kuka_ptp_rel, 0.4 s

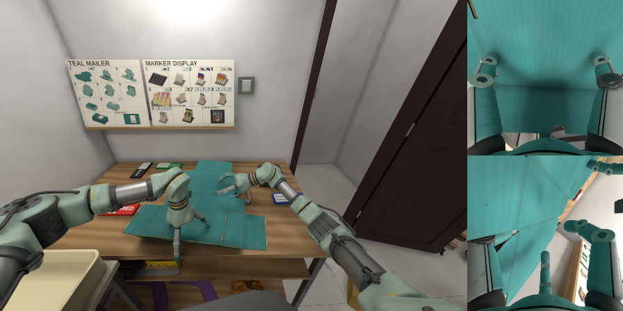R joints 53 24 -38 64 -105 76 97, 657 -78 53, 26 85 -47, 13 45 88, 71, tips 0 -46 146, 37 21 145, -37 22 146. L joints 85 23 -95 94 -125 103 -35, 491 80 17, -6 1 -100, 26 -96 -3, 142, tips 0 82 146, 72 -42 146, -72 -42 146. Torso joints 280. Base. Head -12 30. Camera 113 -20 560, 84 -18 -51, -21 -98 0

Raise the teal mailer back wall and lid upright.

R: PTP_REL {A1 -0.02, A2 0.05, A3 0.01, A4 0.06, A5 0.03, A6 0.00, A7 0.01}
R: GRIP(68.0)
R: SET_thumb({thumb_x 0.0, thumb_y 2.4, thumb_z -0.5})
L: PTP_REL {A1 -0.39, A2 -0.58, A3 0.46, A4 1.43, A5 -0.91, A6 0.77, A7 4.69}
L: SET_index({index_x -0.2, index_y 1.7, index_z -0.2})
